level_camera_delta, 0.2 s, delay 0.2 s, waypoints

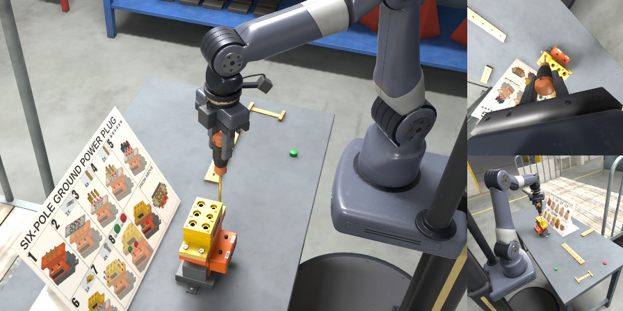R 6 768 860, 0 100 0, 62 0 -79, 31. Base. Camera 1893, 3 68 74, 100 -4 0

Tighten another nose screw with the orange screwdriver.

R501499499500447500490 B500500500
